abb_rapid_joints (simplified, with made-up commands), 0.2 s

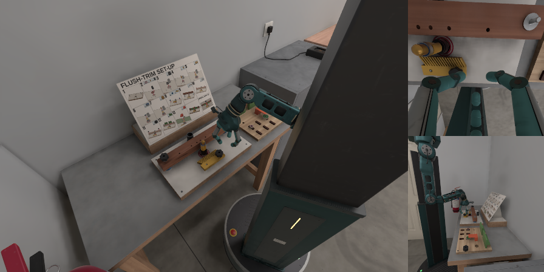R joints -82 -8 114 26 -75 140, 75 307 91, -1 0 -100, 53 -85 -1, 46, tips 0 -32 153, 27 16 152, -27 16 152. Torso joints 828. Base. Camera -474 179 709, 63 28 -72, 36 -93 -5
MoveAbsJ [-82.1,-8.0,113.9,25.7,-74.6,140.1], v10, fine, tool0;
g_MoveTo 46.1;
Set_thumb [0.0,-31.7,152.7];
Set_index [26.9,15.5,152.0];
Set_middle [-27.1,15.6,152.2];
Set_torso [828.3];
Set_base [0.0,0.0,0.0];

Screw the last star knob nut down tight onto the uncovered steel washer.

MoveAbsJ [-69.8,-10.3,116.3,31.0,-79.9,130.3], v300, fine, tool0;
Set_thumb [0.0,-31.9,152.7];
Set_index [27.0,15.1,152.1];
Set_middle [-26.7,16.0,152.2];
